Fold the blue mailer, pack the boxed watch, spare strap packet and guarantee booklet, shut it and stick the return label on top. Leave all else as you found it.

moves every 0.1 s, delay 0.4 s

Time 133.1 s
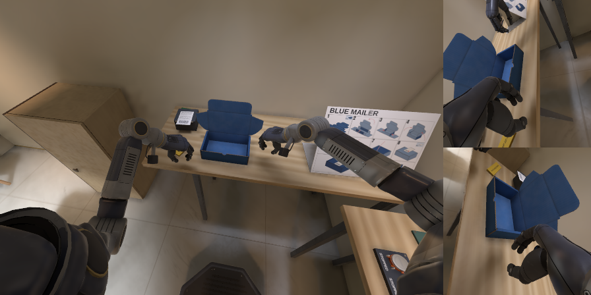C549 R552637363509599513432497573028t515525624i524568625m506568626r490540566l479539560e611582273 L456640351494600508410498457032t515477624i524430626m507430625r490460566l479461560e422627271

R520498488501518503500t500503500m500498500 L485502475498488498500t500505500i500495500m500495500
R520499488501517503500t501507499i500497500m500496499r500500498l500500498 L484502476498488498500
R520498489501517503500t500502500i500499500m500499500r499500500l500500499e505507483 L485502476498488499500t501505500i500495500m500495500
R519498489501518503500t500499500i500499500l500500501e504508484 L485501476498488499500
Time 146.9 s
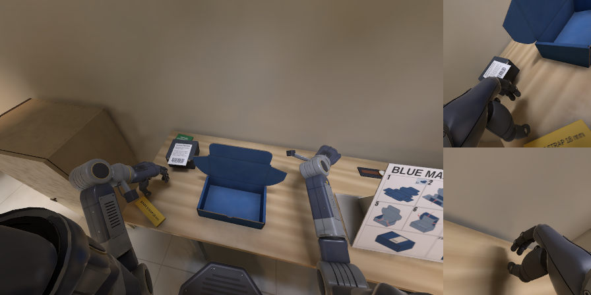C549 R609651359539588525557455569020t515529624i524564626m506565625r490540566l478539559e571632250 L439643323500600500440500420058t515490624i524417626m507417625r490460566l479461560e443636248

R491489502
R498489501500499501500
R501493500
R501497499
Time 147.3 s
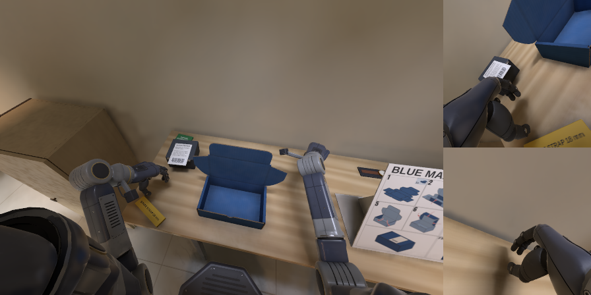C549 R596649362527592527550462578023t515528624i524565626m506566625r490540566l478539559e571631251 L439643323500600500440500420058t515490624i524417626m507417625r490460566l479461560e443636248

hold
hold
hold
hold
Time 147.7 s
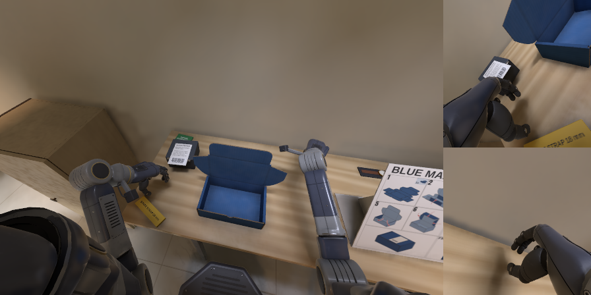C549 R595646363526593527550463578025t515527624i524567626m506568625r490540566l478539559e571631252 L439643323500600500440500420058t515490624i524417626m507417625r490460566l479461560e443636248

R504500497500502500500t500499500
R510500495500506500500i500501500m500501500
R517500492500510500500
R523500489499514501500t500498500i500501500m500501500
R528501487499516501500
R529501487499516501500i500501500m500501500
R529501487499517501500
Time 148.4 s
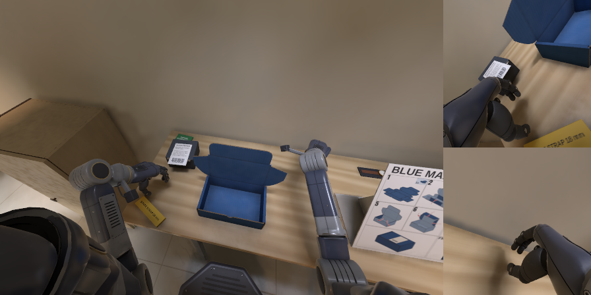C549 R598646361528593525555463575026t515526624i524568626m506568625r490540566l478539559e571631253 L439643323500600500440500420058t515490624i524417626m507417625r490460566l479461560e443636248

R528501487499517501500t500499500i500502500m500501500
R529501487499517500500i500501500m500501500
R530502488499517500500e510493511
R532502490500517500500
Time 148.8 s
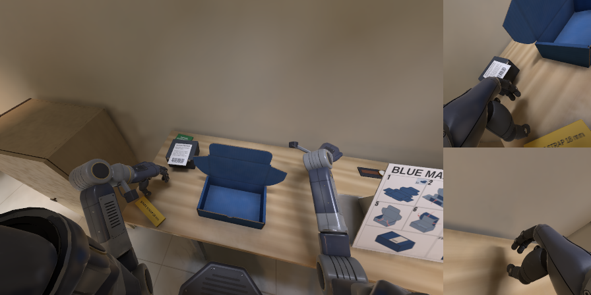C549 R611647356531594517572465560029t515524624i524569626m506569625r490540566l478539559e572630255 L439643323500600500440500420058t515490624i524417626m507417625r490460566l479461560e443636248

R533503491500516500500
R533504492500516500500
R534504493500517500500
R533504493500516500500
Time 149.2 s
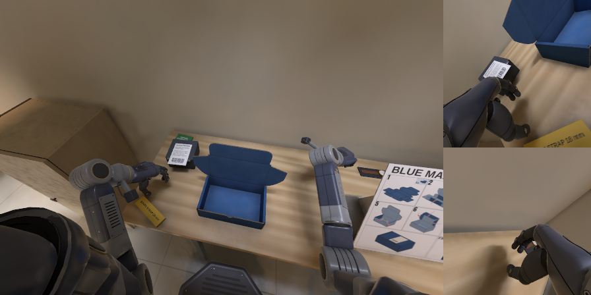C549 R624648350533594507585467540031t515524624i524570626m506570625r490540566l478539559e576627260 L439642323500600500440500420058t515490624i524417626m507417625r490460566l479461560e443636248

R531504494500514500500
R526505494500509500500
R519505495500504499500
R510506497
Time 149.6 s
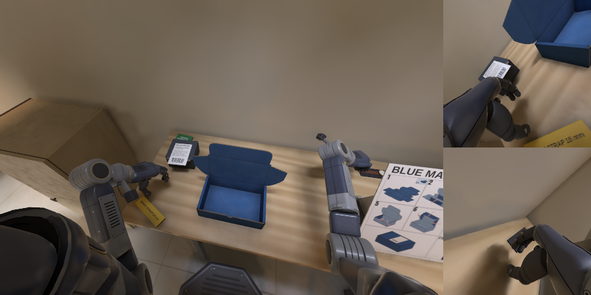C549 R638650347534594500592467519031t515524624i524570626m506570625r490540566l478539559e579623265 L439642323500600500440500420058t515490624i524417626m507417625r490460566l479461560e443636248

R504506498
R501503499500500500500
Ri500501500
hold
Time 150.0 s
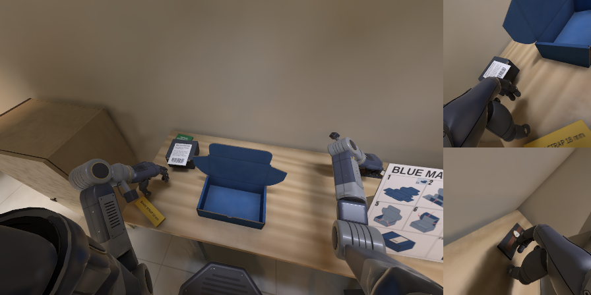C549 R650653345534594494594467506031t515524624i524570626m506570625r490540566l478539559e582618271 L439642323500600500440500420058t515490624i524417626m507417625r490460566l479461560e443636248

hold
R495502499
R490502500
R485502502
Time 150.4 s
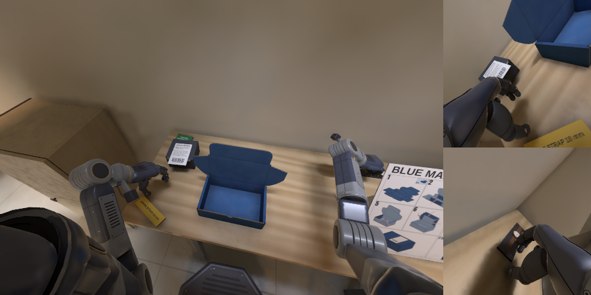C549 R651653345534594495594466505031t515524624i524570625m506570625r490540566l478539559e583617271 L439642323500600500440500420058t515490624i524417626m507417625r490460566l479461560e443636248

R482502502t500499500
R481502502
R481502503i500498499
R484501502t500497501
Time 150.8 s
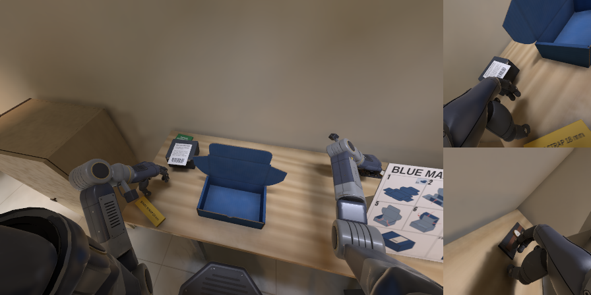C549 R647654346534594495594466505032t515524624i524572626m506571625r490540566l478539559e581618271 L439642323500600500440500420058t515490624i524417626m507417625r490460566l479461560e443636248

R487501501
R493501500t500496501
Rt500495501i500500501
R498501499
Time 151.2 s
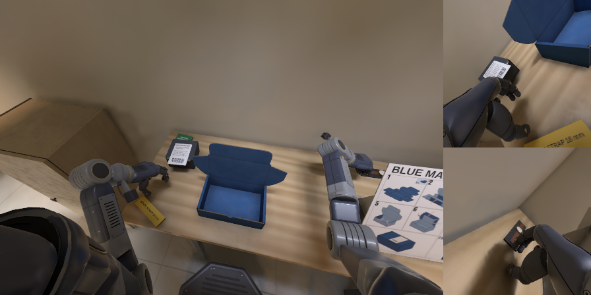C549 R641654347534594495594466505029t515526624i524570625m506570625r490540566l478539559e579619271 L439642323500600500440500420058t515490624i524417626m507417625r490460566l479461560e443636248

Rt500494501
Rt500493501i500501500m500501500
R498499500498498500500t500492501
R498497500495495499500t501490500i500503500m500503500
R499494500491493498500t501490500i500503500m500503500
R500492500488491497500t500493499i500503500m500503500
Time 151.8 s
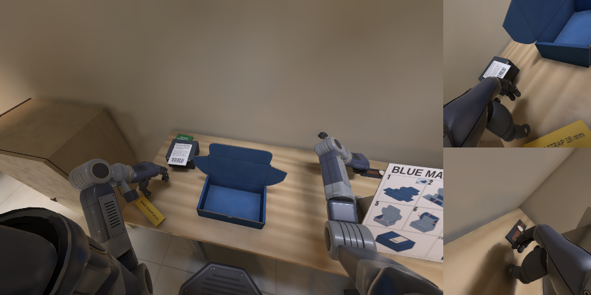C549 R638654347534594494594466505030t515525624i524570626m506570625r490540566l478539559e578619271 L439642323500600500440500420058t515490624i524417626m507417625r490460566l479461560e443636248

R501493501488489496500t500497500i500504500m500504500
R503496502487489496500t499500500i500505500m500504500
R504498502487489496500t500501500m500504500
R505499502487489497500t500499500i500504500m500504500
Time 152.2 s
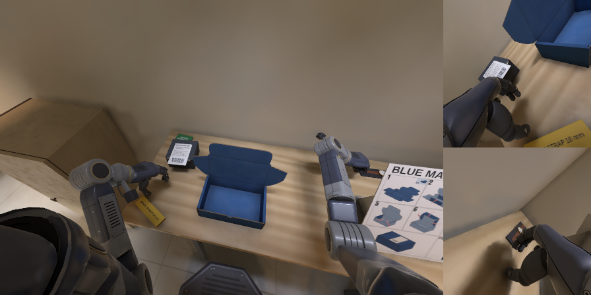C549 R638652347537592488592466516042t516516625i524573626m506573625r490540566l478539559e579619271 L439642323500600500440500420058t515490624i524417626m507417625r490460566l479461560e443636248

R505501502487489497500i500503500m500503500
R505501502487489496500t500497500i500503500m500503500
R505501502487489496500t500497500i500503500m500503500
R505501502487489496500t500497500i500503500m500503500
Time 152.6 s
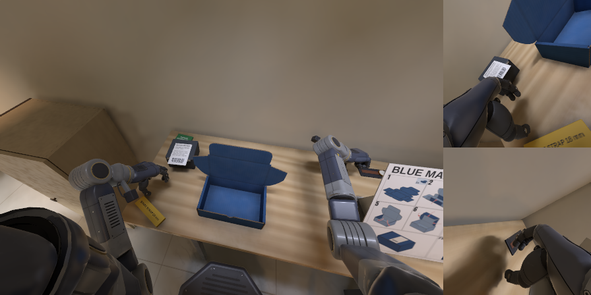C549 R640650348545586476586466539048t515514624i524578626m506578626r490540566l478539559e580618271 L439642323500600500440500420058t515490624i524417626m507417625r490460566l479461560e443636248

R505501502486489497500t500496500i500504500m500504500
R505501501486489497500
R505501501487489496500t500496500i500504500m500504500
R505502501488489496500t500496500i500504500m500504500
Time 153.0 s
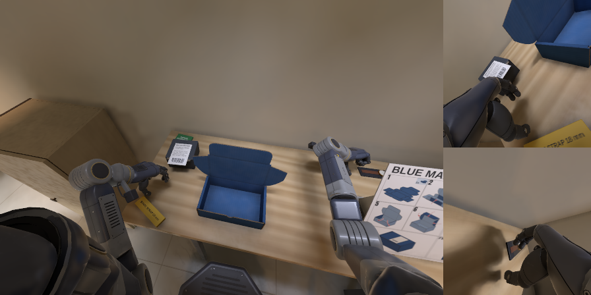C549 R643651349554578468576472559055t515511625i524582626m506582626r490540566l478539559e582617272 L439642323500600500440500420058t515490624i524417626m507417625r490460566l479461560e443636248

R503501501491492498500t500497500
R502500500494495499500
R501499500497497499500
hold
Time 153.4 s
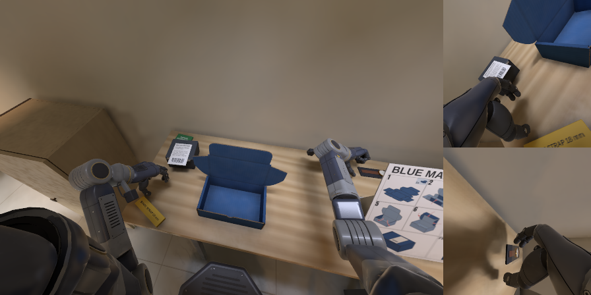C549 R645651350564567462563483576063t515507625i524586626m506586626r490540566l478539559e583617271 L439642323500600500440500420058t515490624i524417626m507417625r490460566l479461560e443636248

hold
R504500498
R510502497
R515504496e508495500
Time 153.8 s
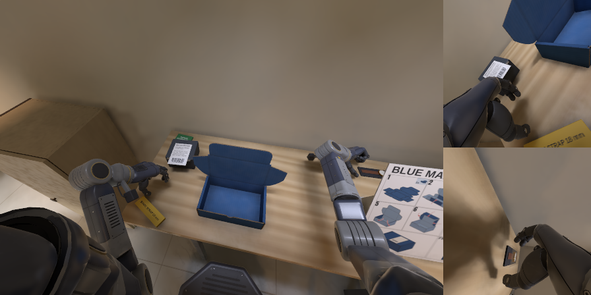C549 R647652350568562461557488581068t515505625i524588626m506588626r490540566l478539559e584617271 L439642323500600500440500420058t515490624i524417626m507417625r490460566l479461560e443636248

R517504495i500501500
R517504495t500505500i500499500m500497500
R514503496t500503500i500498500
R508501497t500504500i500499500
